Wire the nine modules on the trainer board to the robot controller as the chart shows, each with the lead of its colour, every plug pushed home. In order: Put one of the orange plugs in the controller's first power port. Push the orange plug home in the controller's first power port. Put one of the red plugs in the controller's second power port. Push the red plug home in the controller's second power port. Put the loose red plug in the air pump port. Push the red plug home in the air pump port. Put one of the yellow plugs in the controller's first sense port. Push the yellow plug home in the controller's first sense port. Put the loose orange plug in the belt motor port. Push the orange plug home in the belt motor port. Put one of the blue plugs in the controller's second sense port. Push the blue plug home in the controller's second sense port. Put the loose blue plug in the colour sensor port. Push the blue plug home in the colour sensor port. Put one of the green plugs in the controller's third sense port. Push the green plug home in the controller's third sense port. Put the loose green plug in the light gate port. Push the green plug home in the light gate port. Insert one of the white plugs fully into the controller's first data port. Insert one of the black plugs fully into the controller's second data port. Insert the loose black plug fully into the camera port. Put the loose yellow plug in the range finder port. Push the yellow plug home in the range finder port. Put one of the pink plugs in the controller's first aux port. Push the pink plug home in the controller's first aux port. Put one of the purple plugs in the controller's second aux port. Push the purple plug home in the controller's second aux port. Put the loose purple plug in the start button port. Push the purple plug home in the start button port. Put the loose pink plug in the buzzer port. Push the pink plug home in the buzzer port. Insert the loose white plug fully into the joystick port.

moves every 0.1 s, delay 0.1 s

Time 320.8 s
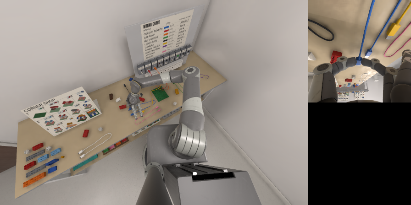C562 R445720350471589466566493425011t500480658i530622659m500514660r470622659e556623361 E496562

hold
hold
R495499496
R487499491
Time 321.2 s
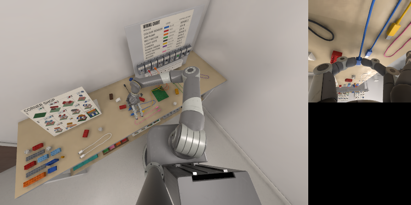C562 R445720350471589466566493425011t500480658i530626655m500514660r470626656e556623361 E496562

R476499483
R467498477
R459497470e463504504
R454497466e458508502
